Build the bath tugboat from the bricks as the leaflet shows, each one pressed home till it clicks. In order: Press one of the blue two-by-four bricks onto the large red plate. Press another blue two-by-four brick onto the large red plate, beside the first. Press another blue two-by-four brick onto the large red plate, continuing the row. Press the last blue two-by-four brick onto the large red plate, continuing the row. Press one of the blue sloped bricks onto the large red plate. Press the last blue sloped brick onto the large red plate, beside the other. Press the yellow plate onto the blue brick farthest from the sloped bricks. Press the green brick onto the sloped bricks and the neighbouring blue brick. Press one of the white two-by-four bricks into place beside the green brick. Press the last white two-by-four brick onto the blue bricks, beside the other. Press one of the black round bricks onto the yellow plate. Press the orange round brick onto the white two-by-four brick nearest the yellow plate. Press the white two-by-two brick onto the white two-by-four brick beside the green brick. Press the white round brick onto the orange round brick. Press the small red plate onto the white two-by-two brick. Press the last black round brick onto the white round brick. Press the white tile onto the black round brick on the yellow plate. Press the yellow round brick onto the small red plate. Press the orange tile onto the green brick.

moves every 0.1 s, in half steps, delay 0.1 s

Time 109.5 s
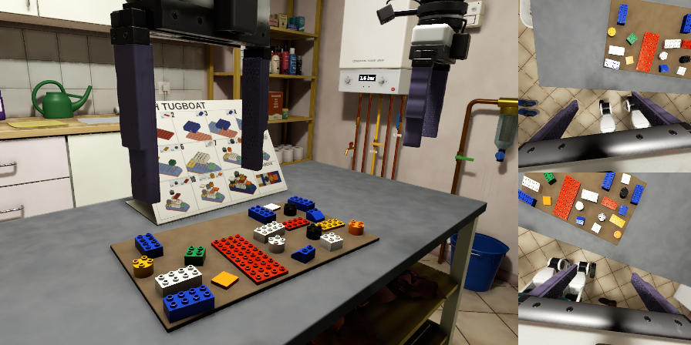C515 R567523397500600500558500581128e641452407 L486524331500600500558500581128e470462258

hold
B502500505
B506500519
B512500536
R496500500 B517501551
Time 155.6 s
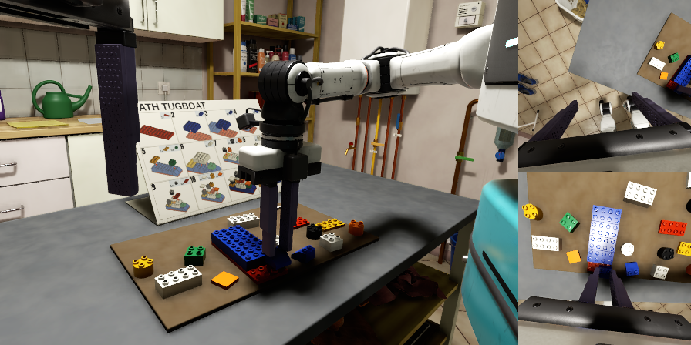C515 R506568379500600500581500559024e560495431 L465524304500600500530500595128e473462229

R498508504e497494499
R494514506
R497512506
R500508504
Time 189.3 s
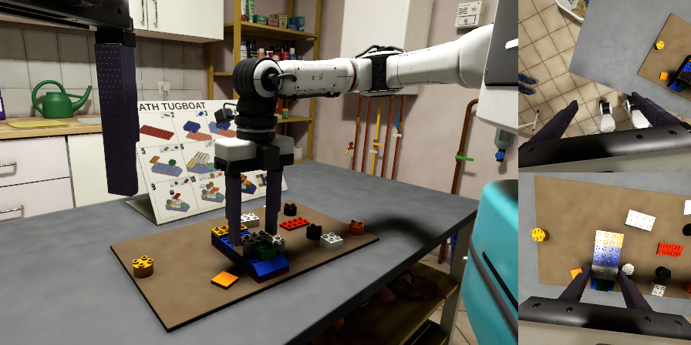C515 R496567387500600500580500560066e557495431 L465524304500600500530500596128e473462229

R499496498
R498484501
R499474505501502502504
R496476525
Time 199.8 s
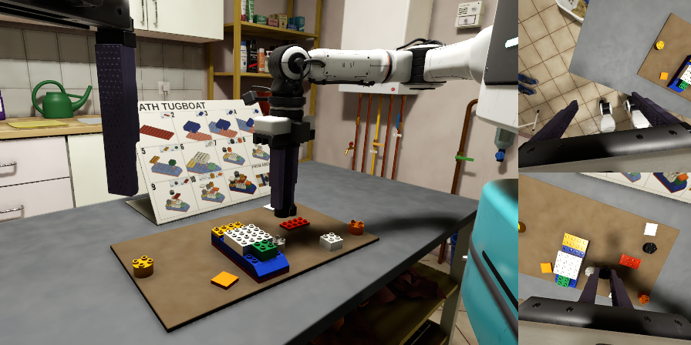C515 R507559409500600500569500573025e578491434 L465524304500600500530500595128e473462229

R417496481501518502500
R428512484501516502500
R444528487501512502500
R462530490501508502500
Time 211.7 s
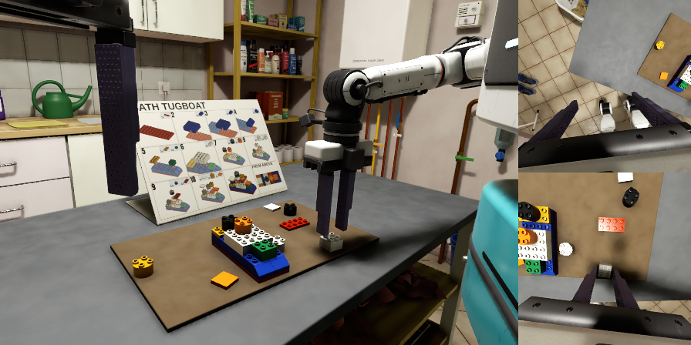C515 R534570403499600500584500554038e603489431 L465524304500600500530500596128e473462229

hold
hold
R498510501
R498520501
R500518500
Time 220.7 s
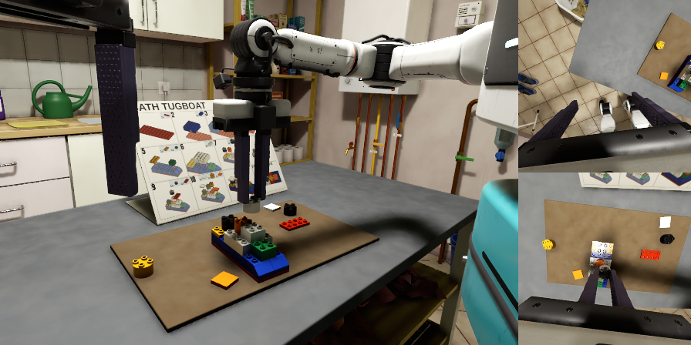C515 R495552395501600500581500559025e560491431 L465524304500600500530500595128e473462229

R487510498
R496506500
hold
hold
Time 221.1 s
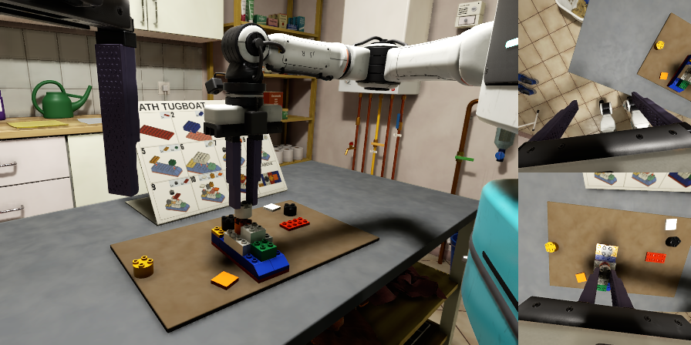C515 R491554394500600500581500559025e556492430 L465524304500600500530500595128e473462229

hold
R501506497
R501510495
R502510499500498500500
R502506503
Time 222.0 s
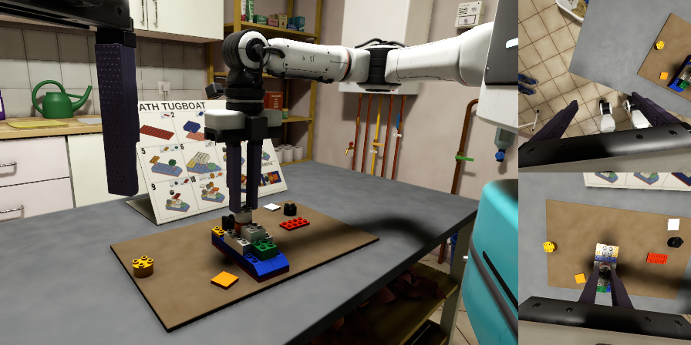C515 R491556394500600500580500560025e557492430 L465524304500600500530500595128e473462229

R500518496
R502530499
R502526499
hold
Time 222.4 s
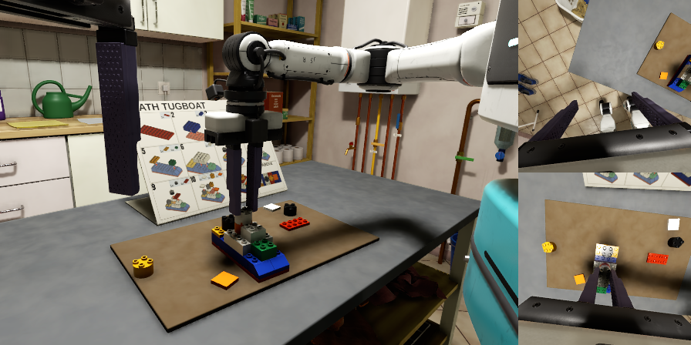C515 R491557394500600501580500560025e556493430 L465524304500600500530500595128e473462229

hold
R501526497
R501524497
R501514497
R501502497499500498510
R501500497499500498509
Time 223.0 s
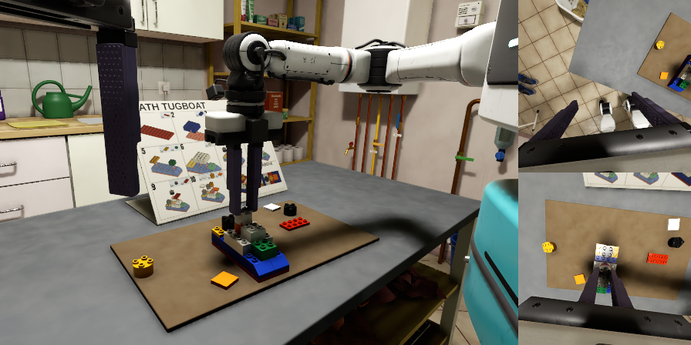C515 R491557394500600501580500560025e557493430 L465524304500600500530500595128e473462229

hold
R500500500498500501500
R500500500
hold
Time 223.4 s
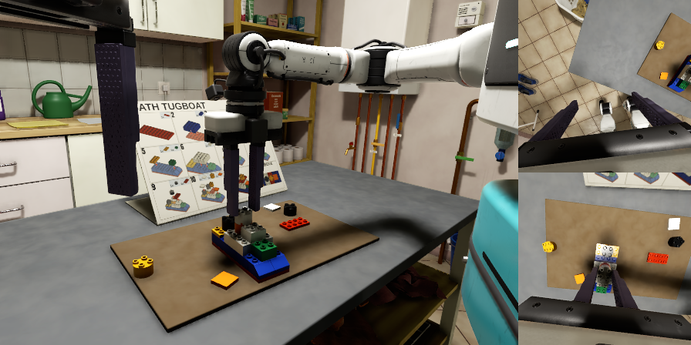C515 R491557394500600500580500560034e557493430 L465524304500600500530500596128e473462229

R500498500
R500486500
R503472505500500500536
R515470517
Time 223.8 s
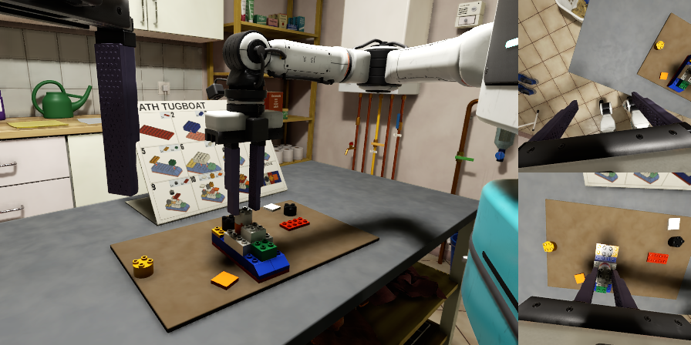C515 R491556394500600500580500560034e557492431 L465524304500600500530500595128e473462229

R527476535
R543486554500498500500
R556500567
R562522575
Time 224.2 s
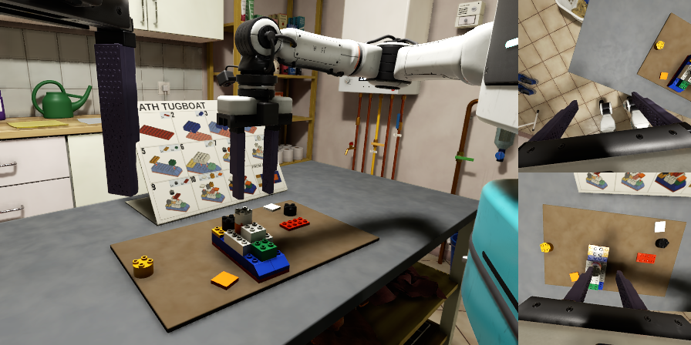C515 R495551399500600500580500560055e565491433 L465524304500600500530500595128e473462229

R563544576500498500500
R561564573
R557572569502498499500
R545570557
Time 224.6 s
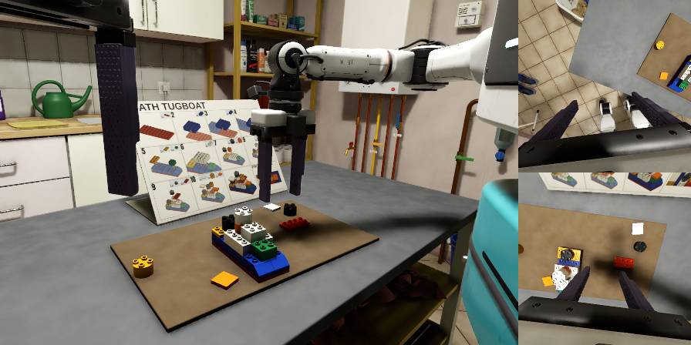C515 R510559417499600499579501561070e584491434 L465524304500600500530500595128e473462229

R534562543
R521542525500498500500
R510520513
hold
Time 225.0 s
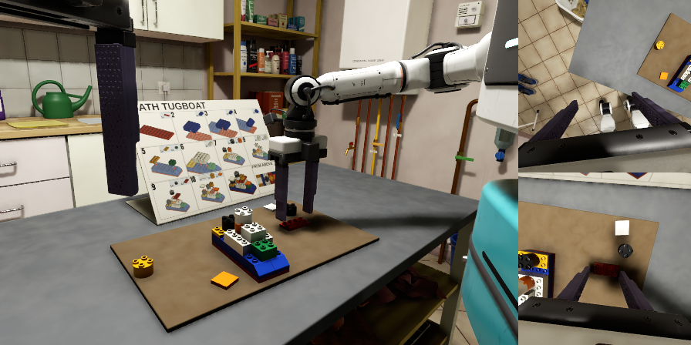C515 R518572427500600500578500562070e592492433 L465524304500600500530500595128e473462229

hold
hold
hold
R500510500
R500520500
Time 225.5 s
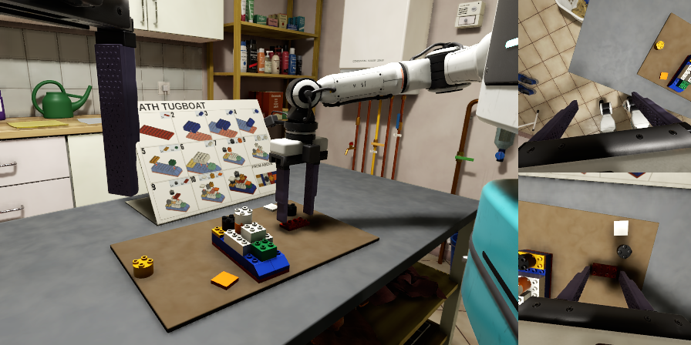C515 R518573428500600500578500562070e592492433 L465524304500600500530500595128e473462229

R500518500
R500508500
hold
hold
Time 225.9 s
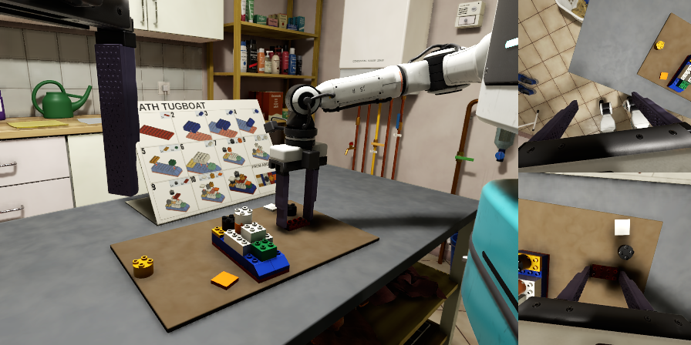C515 R518576427500600500578500562070e591492433 L465524304500600500530500595128e473462229

hold
R500500500500500500460
R500500500500500500460
R500500500500500500460
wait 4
R498500501500500500460
R498500501500500500490
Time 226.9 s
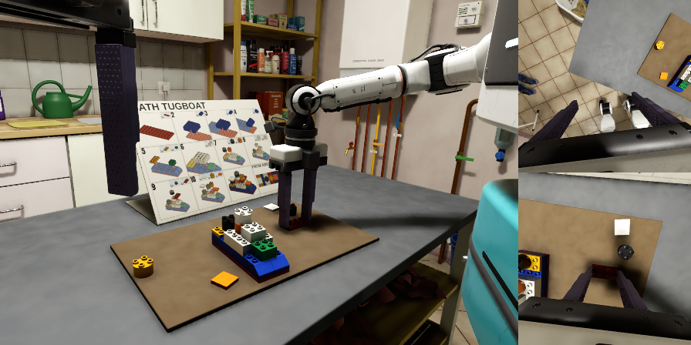C515 R518576428500600500578500562057e591492433 L465524304500600500530500595128e473462229

R500500500500500500490
R498490497500500500490
R495474491
R487454473500502500500
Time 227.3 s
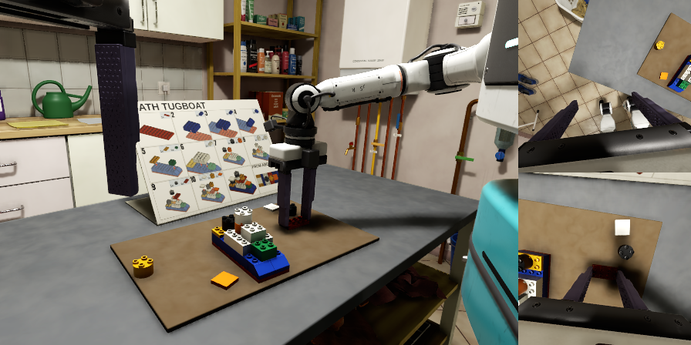C515 R518575427500600500578500562057e591492433 L465524304500600500530500595128e473462229

R475440450
R465432432e455492506
R459428422e440490505
R456432417e429494502
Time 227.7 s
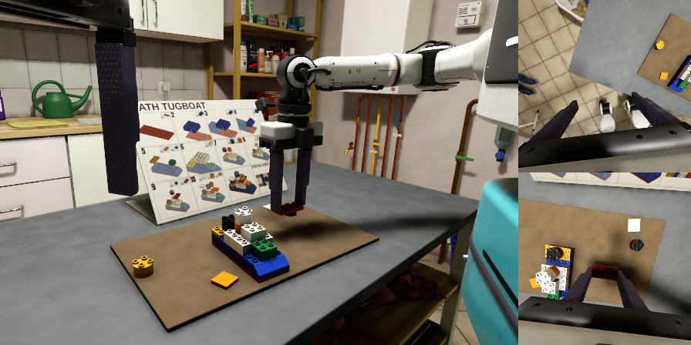C515 R512561416500600500579500562057e586491434 L465524304500600500530500595128e473462229

R455442415499502498500e424494501
R457460419e421492495
R459482422
R464502431
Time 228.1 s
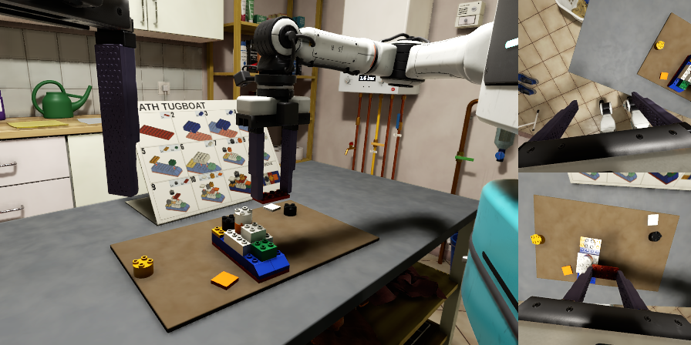C515 R504551400500600500579499561057e570489434 L465524304500600500530500595128e473462229

R472516444498502501500
R481526463
R489528481
R496524493
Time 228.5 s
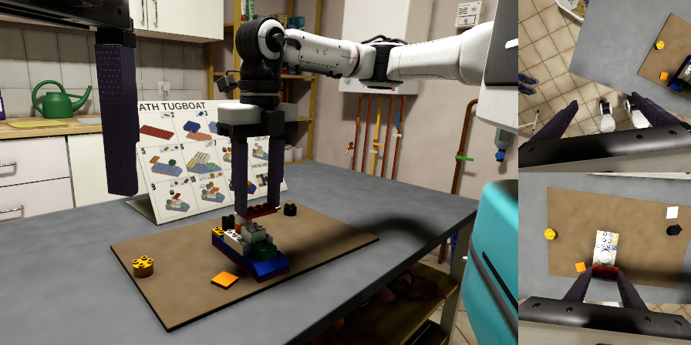C515 R497553387501600500580499560057e558491431 L465524304500600500530500595128e473462229

R499516498
R500508500
hold
hold
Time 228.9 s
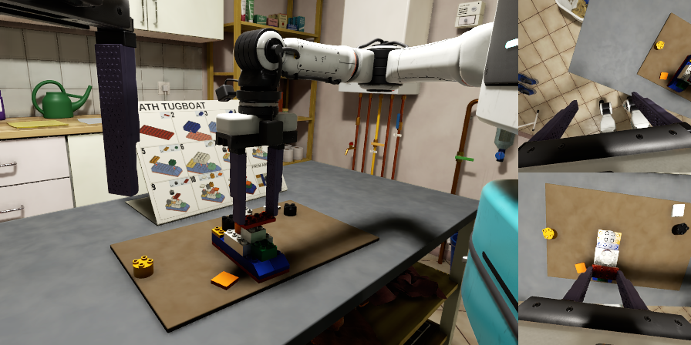C515 R497557386500600500580500560057e557492431 L465524304500600500530500595128e473462229

hold
R497508502
R493514504
R496512505
R501506506
R500504507
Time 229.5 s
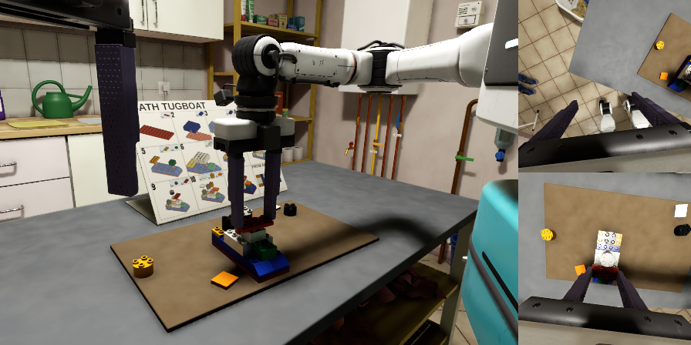C515 R496559387500600500580500560057e557493431 L465524304500600500530500595128e473462229

R498502504
R497502499
R499504494
R500518496501500502500
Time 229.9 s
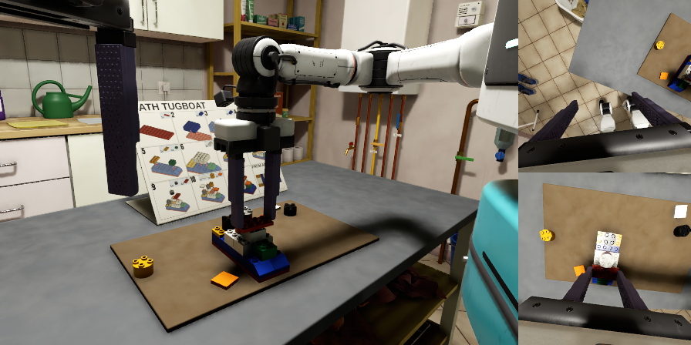C515 R496559388501600500580500560057e557493431 L465524304500600500530500595128e473462229

R502532499
R502528499
hold
hold
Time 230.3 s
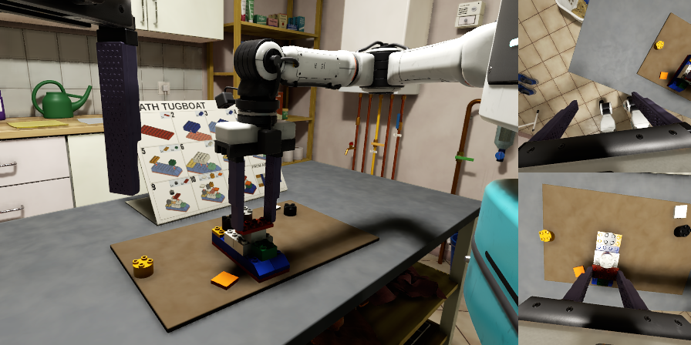C515 R496560388499600501580500560057e557494431 L465524303500600500530500595128e473462229

hold
R501514497
R499502498499500498510
R501500497499500498509
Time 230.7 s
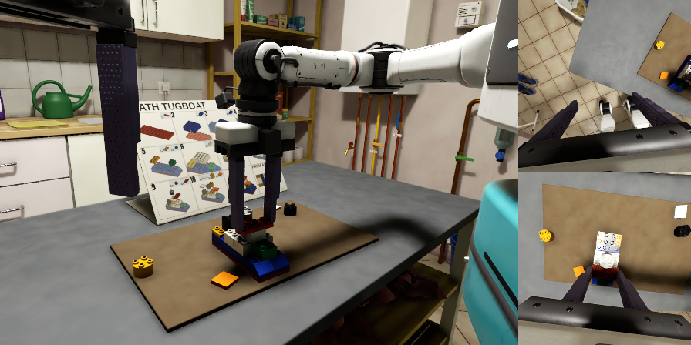C515 R496560388499600501580500560057e557494431 L465524304500600500530500595128e473462229

hold
hold
R500500500
hold
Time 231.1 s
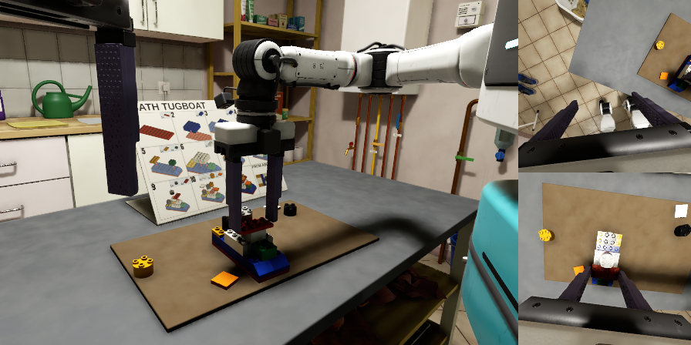C515 R496560387500600501580500560066e557494431 L465524304500600500530500596128e473462229

R500496500
R501482502
R503466505500500500472
R509456523500506500500
